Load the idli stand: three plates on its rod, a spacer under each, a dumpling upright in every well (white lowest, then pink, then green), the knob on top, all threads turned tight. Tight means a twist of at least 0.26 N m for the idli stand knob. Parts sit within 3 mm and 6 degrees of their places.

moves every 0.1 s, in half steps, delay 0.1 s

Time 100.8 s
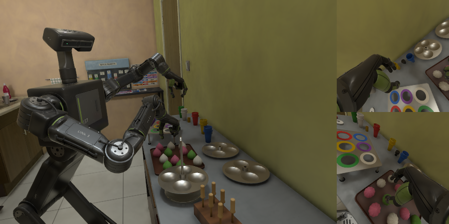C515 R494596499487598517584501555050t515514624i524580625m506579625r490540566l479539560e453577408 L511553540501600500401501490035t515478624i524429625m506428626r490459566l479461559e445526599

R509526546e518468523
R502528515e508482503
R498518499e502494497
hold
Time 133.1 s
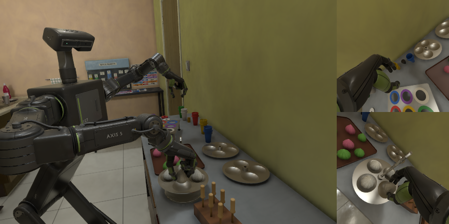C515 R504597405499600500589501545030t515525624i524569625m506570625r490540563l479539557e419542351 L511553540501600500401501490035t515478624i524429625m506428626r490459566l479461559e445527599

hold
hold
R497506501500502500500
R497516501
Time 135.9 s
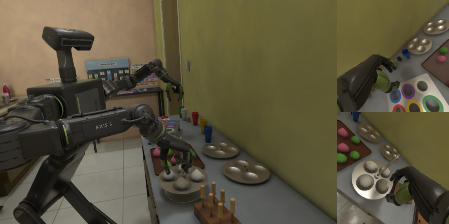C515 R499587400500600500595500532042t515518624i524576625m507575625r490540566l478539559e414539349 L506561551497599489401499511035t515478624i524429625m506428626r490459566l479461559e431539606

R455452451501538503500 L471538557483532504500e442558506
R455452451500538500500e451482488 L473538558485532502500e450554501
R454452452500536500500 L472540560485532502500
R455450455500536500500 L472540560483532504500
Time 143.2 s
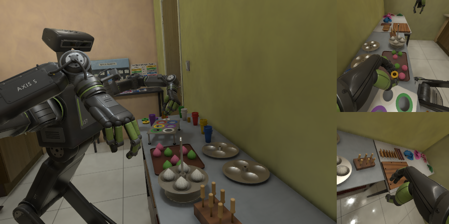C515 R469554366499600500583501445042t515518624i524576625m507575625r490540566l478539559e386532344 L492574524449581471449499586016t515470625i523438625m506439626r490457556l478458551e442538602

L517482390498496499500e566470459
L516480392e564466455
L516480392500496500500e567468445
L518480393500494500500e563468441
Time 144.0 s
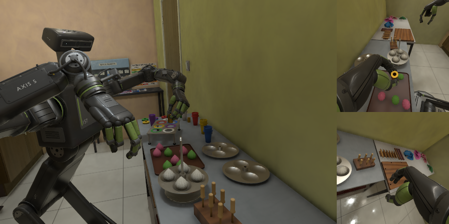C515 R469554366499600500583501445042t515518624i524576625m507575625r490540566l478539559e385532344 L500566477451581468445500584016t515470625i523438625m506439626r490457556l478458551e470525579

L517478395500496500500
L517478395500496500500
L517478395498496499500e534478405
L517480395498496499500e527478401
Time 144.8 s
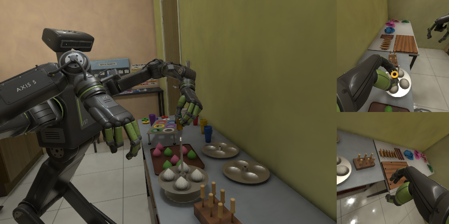C515 R469554366499600501583501445042t515518624i524576625m507575625r490540566l478539559e385532344 L507558430452581466442500581016t515470625i523438625m506439626r490457556l478458551e485516539

L509486444500498500500e503510438
L506490471e502510463
L501494491498498499500e501506487
hold
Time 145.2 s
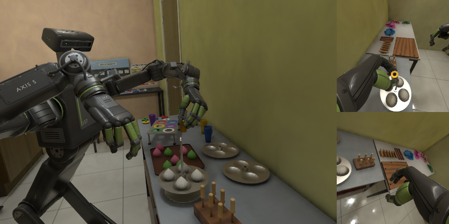C515 R469554366499600501583501445042t515518624i524576625m507575625r490540566l478539559e385532344 L510556419452581466441499581016t515470625i523438625m506439626r490457556l478458551e486518525

hold
hold
hold
R499498502
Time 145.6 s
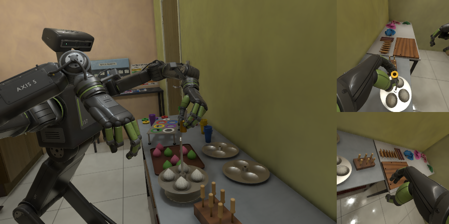C515 R469554366499600501583501445042t515518624i524576625m507575625r490540566l478539559e385532344 L509556419453581465441500580016t515470625i523438625m506439626r490457556l478458551e486518525

L500496507
hold
hold
hold
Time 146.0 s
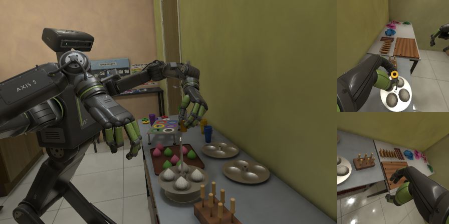C515 R469554366499600501583501445042t515518624i524576625m507575625r490540566l478539559e385532344 L510556420453581465441500580016t515470625i523438625m506439626r490457556l478458551e486518526

hold
L486504496502500497500
L478510491506500494500
L480510490
L487508494502500497500
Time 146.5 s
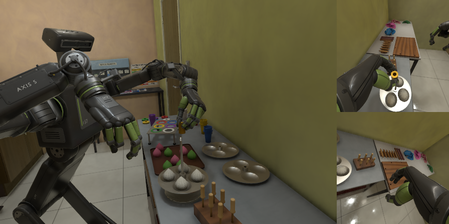C515 R469554366499600501583501445042t515518624i524576625m507575625r490540566l478539559e385532344 L508557419454582467441500580016t515470625i523438625m506439626r490457556l478458551e485517525

L493510500
L496510502
L500510504
L498508503
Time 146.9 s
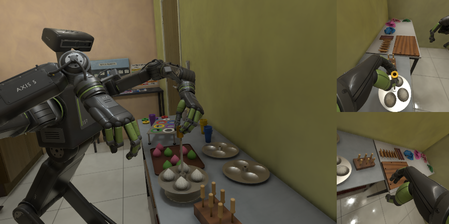C515 R469554366499600501583501445042t515518624i524576625m507575625r490540566l478539559e385532344 L506560417455583468441500580016t515470625i523438625m506439626r490457556l478458551e485517524

hold
hold
hold
L500510504
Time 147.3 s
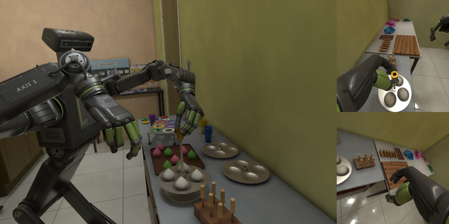C515 R469554366499600501583501445042t515518624i524576625m507575625r490540566l478539559e385532344 L506562417455583468441500580016t515470625i523438625m506439626r490457556l478458551e486517524

L501526503501500498500
L499544502503500495500
L497556501506500490500e500504486
L494562501509500486500
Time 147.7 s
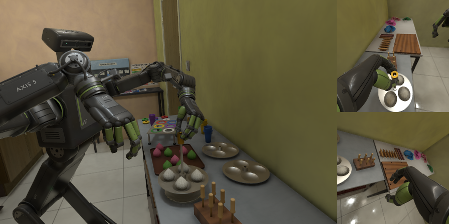C515 R469554366499600501583501445042t515518624i524576625m507575625r490540566l478539559e385532344 L506567418457585469441500580016t515470625i523438625m506439626r490457556l478458551e486520524

L494562501509500486500
L496564502506500490500
L498566503
L498562503501500498500
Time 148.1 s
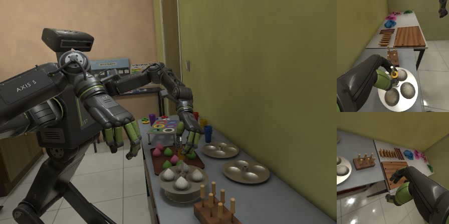C515 R469554366499600501583501445042t515518624i524576625m507575625r490540566l478539559e385532344 L506582417464590474441500581016t515470625i523438625m506439626r490457556l478458551e486521521

L501554503e504526486
L499538502
L498524503t500491497i500504499m500505498
Lt500497500i500501500m500501500
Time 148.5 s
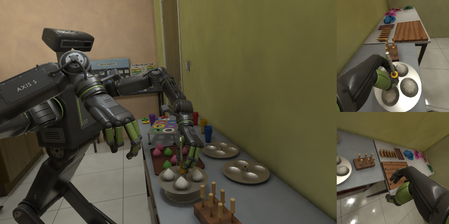C515 R469554366499600501583501445042t515518624i524576625m507575625r490540566l478539559e386532344 L506594417465590474441500581016t515470625i523438625m506439626r490457556l478458551e487526519

L498500503t500501500i500499500m500499500
Lt500503500i500497500m500497500
Lt500505500i500495500m500495500
L499498502t500508500i500491500m500490500r500500503l501502503
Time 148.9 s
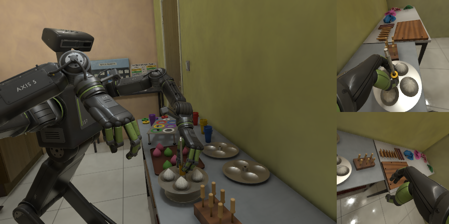C515 R469554366499600501583501445042t515518624i524576625m507575625r490540566l478539559e385532344 L506595417465590474441500581020t515472625i523437625m506437626r490457556l478458551e487527519

Lt500505500i500494500m500493500r500501503l500501503
Lr500502507l501502505
Li500499500r500501503l500501503
Lr500500502
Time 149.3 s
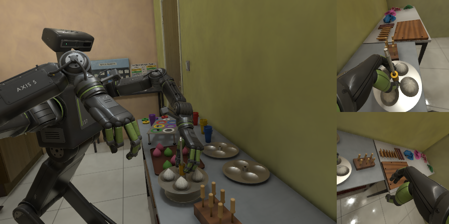C515 R469554366499600501583501445042t515518624i524576625m507575625r490540566l478539559e386532344 L506595417465590474441500581034t515478625i524429625m506429626r490459560l478460554e487527518

Lr500500502l500500502
Lr500499503
Lr500500502
Lr500500502l501500502
hold
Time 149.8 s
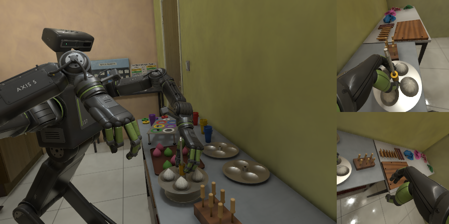C515 R469554366499600501583501445042t515518624i524576625m507575625r490540566l478539559e386532344 L506595417465590474441500581035t515478625i524429625m506429626r490459565l478460559e487527518

L498496503
L501484506r500501501
L510468511
L526458523
L542456538501498498500t500498499m500501499
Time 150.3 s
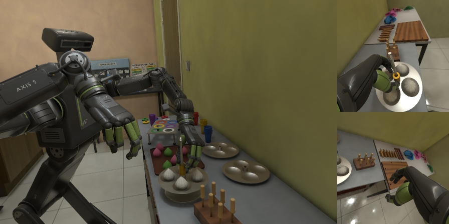C515 R469554366499600501583501445042t515518624i524576625m507575625r490540566l478539559e386532344 L508591419465590474441500581035t515478625i524429625m506429626r490460566l479460559e487526520

L551470558505488496500i500501500
L553488573507480493500t500499500e494466539
L549504583510474492500e489454536
L548512585511472490500
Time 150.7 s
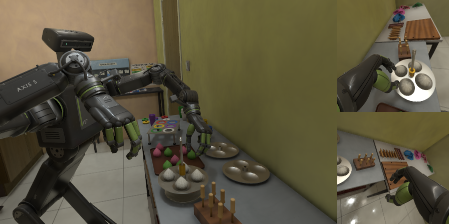C515 R469554366499600501583501445042t515518624i524576625m507575625r490540566l478539559e386532344 L519587431471592474433499574032t515477624i523429625m506430625r490460566l479460559e487522528

L547514586512470489500e488464530
L549516587514470490500e491480532
L549516587514470490500e495494535
L549516587513470491500e499508539
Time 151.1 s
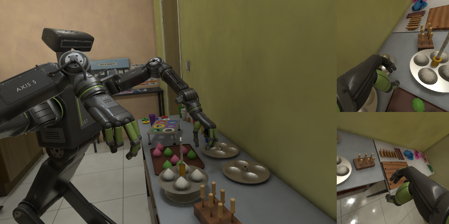C515 R469554366499600501583501445042t515518624i524576625m507575625r490540566l478539559e385532344 L530591450483596478418499557032t515477624i523430625m506430625r490460566l479460559e484514535

L548516585514470492500e502522542
L548518585516470493500e503530540
L548516585516470493500e504540538
L550516586515470495500e504542535
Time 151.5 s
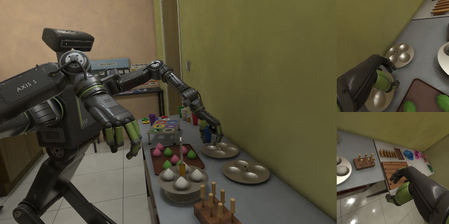C515 R469554366499600501583501445042t515518624i524576625m507575625r490540566l478539559e385532344 L542595468493599485407499537032t515477624i523430625m506430625r490460566l479460559e484518545

L550516586515468495500e503530521
L549518583515470495500
L545524575515474495500e504524505
L538532564512478496500e506532501
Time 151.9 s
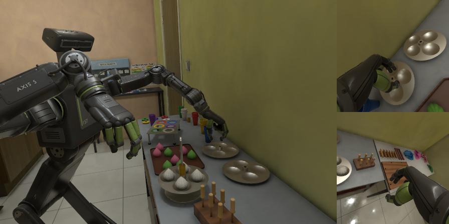C515 R469554366499600501583501445042t515518624i524576625m507575625r490540566l478539559e385532344 L553599487499600495401499515032t515477624i523430625m506430625r490460566l479460559e485524550

L522534540508486498500e507530497
L507530516e504518493
L500516504e504510493
L499506502
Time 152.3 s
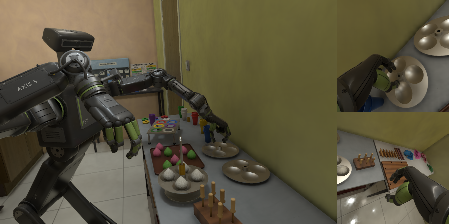C515 R469554366499600501583501445042t515518624i524576625m507575625r490540566l478539559e385532344 L557606494500600500400500507032t515477624i523430625m506430625r490460566l479460559e486529550

hold
hold
L498506499498498499500
L499514497
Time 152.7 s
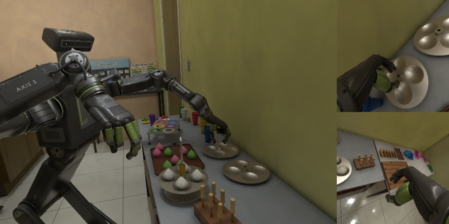C515 R469554366499600501583501445042t515518624i524576625m507575625r490540566l478539559e385532344 L558606494500600500400500506032t515477624i523430625m506430625r490460566l479460559e486530550

L498524499
L498526499
L499524502501500498500
L499516502
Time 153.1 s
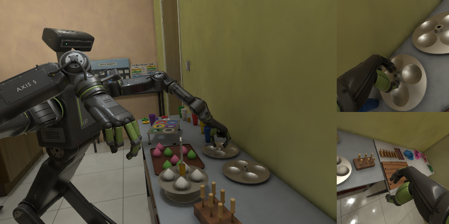C515 R469554366499600501583501445042t515518624i524576625m507575625r490540566l478539559e385532344 L558612493500600500400500506032t515477624i523430625m506430625r490460566l479460559e487533549

L498508503
hold
hold
Lt500495500i500504500m500504500
hold
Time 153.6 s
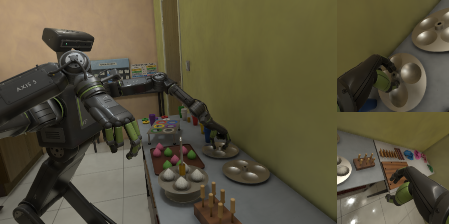C515 R469554366499600501583501445042t515518624i524576625m507575625r490540566l478539559e385532344 L558614493501600500400501506032t515477624i523430625m506430625r490460566l479460559e487534549

Lt500495500i500504500m500504500
Lt500495500i500504500m500504500
Li500504500m500504500
Lt500495500i500505500m500504500
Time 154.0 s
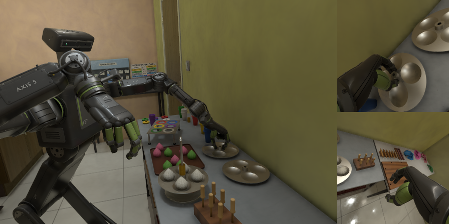C515 R469554366499600501583501445042t515518624i524576625m507575625r490540566l478539559e385532344 L558614493501600500400501506022t515471625i524434625m506435625r490460566l479460559e487534549

Lt500494500i500499500m500504500
Lt500499500m500504500
Lt501493498i499504499m500502499
Lt501489496i499508498m500504497r500500497l500500498
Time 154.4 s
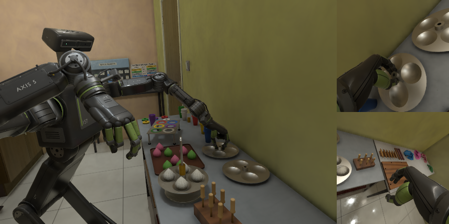C515 R469554366499600501583501445042t515518624i524576625m507575625r490540566l478539559e385532344 L558613493501600500400501506018t515469625i524434626m506438626r490460566l479460559e487534549

Lt501491497i500506499m500502498
Lt501491497m500503499r500500497l501500497
Lt501489497i499506499m500504499r500500497
Li498507498m500505498l501499498
Lt501488497i498508498r500500497l500500498
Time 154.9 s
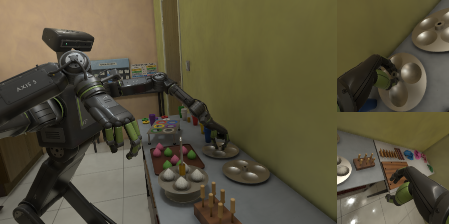C515 R469554366499600501583501445042t515518624i524576625m507575625r490540566l478539559e385532344 L558614493501600500400501506015t515467624i524436626m506438625r490460562l479460556e487534549

L499496502t501487496m500505498l500500498
L498482499r500499497l500500498
L499464494500504500500m500505498r500499497l500499498
L492448476498514499500t502486495i499509497m500506498l500499498
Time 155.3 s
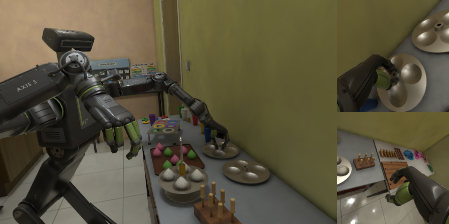C515 R469554366499600501583501445042t515518624i524576625m507575625r490540566l478539559e385532344 L558612493501600500400501506015t515467624i524436626m506438625r490460559l479460553e487534549

L483438456498524499500t502484495i499510497m500507498r500499498l500499498e498468492
L476440440500530500500e499468483
L473446434500534500500m500507497r500499499l500499499e501476479
L473450431500536500500r500498499
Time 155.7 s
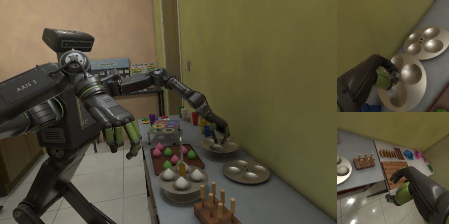C515 R469554366499600501583501445042t515518624i524576625m507575625r490540566l478539559e385532344 L554600482501600500403501524014t515467624i525437626m506439625r490459556l478459551e486528548

L474450432500536500500
L474448432499536502500
L473450431499538502500
L473450431498538499500e504494467
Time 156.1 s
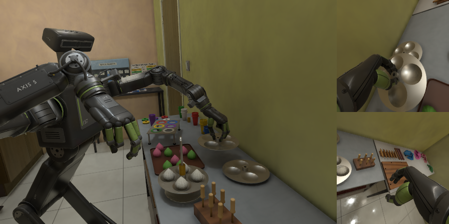C515 R469554366499600501583501445042t515518624i524576625m507575625r490540566l478539559e385532344 L549590467500600500413500549014t515467624i525437626m506439625r490457556l478458551e487525543

L473450431498536499500e503490462
L474448432500536500500
L474448432500536500500
L474450432500536500500
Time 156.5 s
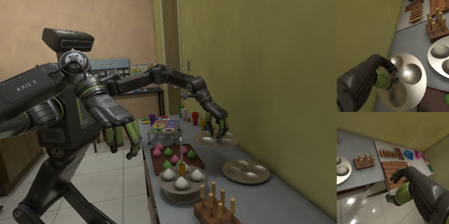C515 R469554366499600501583501445042t515518624i524576625m507575625r490540566l478539559e385532344 L543580451500600500430500571014t515467624i525437626m506439625r490457556l478458551e487523535

L472450433500536500500
L472450433498536499500
L473448434498536499500
L473450434500538500500e488500422
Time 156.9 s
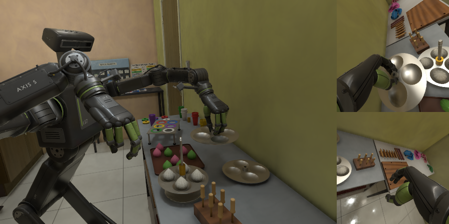C515 R469554366499600501583501445042t515518624i524576625m507575625r490540566l478539559e385532344 L538570436500600500451500587014t515467624i525437626m506439625r490457556l478458551e487524524

L474450432500538500500e480498407
L477452436498534499500e475498401
L477456443498530499500
L482466458498522499500
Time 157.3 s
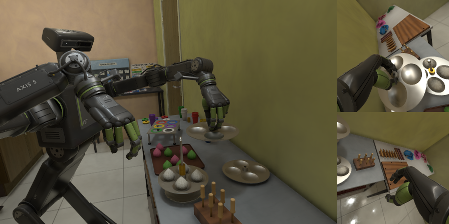C515 R469554366499600501583501445042t515518624i524576625m507575625r490540566l478539559e385532344 L533560421500600500476500597014t515467624i525437626m506439625r490457556l478458551e484524506

L487476475500516500500
L493488493
L494494501
hold
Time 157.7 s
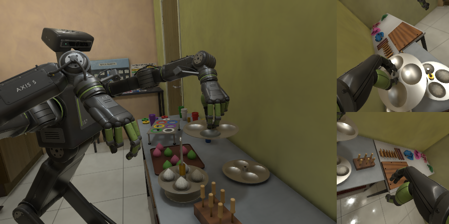C515 R468554366499600501583501445042t515518624i524576625m507575625r490540566l478539559e386532344 L531556415499600500486500599014t515467624i525437626m506439625r490457556l478458551e476523489

Lt503484495i497510497
L494498506
L482498505
L470500507500498500500
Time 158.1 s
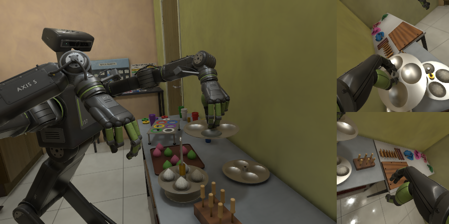C515 R469554366499600501583501445042t515518624i524576625m507575625r490540566l478539559e386532344 L531556416499600500485500599014t515467624i524437626m506439625r490457556l478458551e476523489

L453500511500496500500
L436500512500496500500e524480572
L424502511499496502500
L419502508499494502500
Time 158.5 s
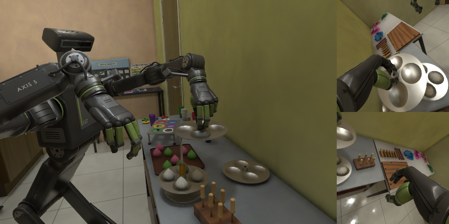C515 R469554366499600501583501445042t515518624i524576625m507575625r490540566l478539559e386532344 L521557417500600501483499599014t515467624i523437626m506439625r490457556l478458551e483521505

L422502508
L443502509499498502500
L467504508499498502500
L486506503
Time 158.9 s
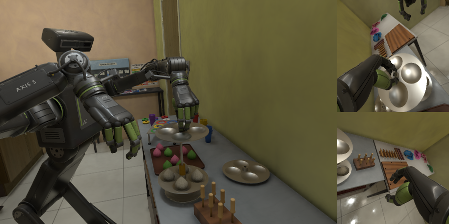C515 R468554366499600501583501445042t515518624i524576625m507575625r490540566l478539559e385532344 L507558418499600500480500598014t515467624i523437626m506439625r490457556l478458551e484517515

L496508502
L498510503
L496510502
L498514503
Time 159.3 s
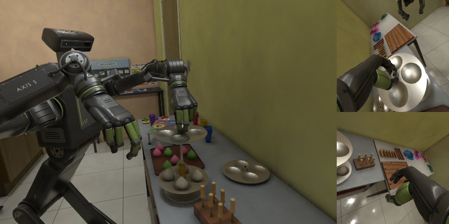C515 R469554366499600501583501445042t515518624i524576625m507575625r490540566l478539559e386532344 L506560418499600499479501598014t516467624i523437626m506439625r490457556l478458551e485517516

L498518503
hold
Lt501484495
hold
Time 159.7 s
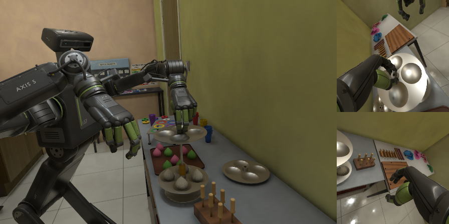C515 R468554366499600501583501445042t515518624i524576625m507575625r490540566l478539559e386532344 L506560418500600498479502598014t515467624i523437626m506439624r490457556l478458551e485518516

hold
L505504503
L518494502504502500500e495496485
L548490499504504500500e495506466
L575490497504506498500e494518446
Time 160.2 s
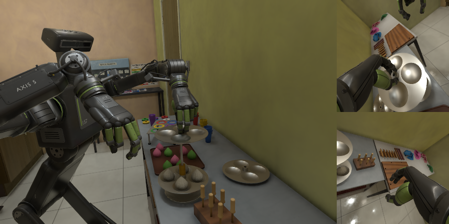C515 R469554366499600501583501445042t515518624i524576625m507575625r490540566l478539559e386532344 L508560418499600500480500598014t515467624i523437626m506439625r490457556l478458551e485518515

L580492496501506498500
L573494496499504497500
L560494498499504497500
L545494500
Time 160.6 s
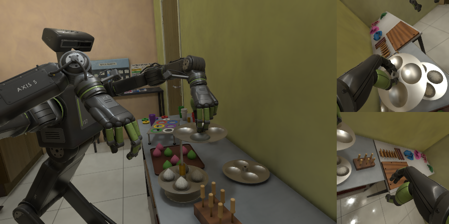C515 R469554366499600501583501445042t515518624i524576625m507575625r490540566l478539559e386532344 L524559417499600502484498599014t515467624i523437626m506439625r490457556l478458551e483523503

L527496503501502498500
hold
L500496504
hold
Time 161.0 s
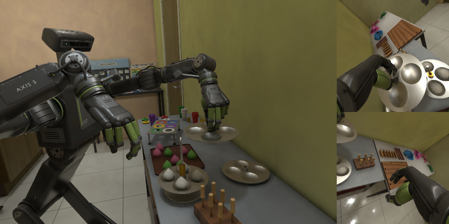C515 R469554366499600501583501445042t515518624i524576625m507575625r490540566l478539559e385532344 L531559416500600502486498599014t515467624i523437626m506439625r490457556l478458551e477525490

hold
hold
hold
hold
L493498507
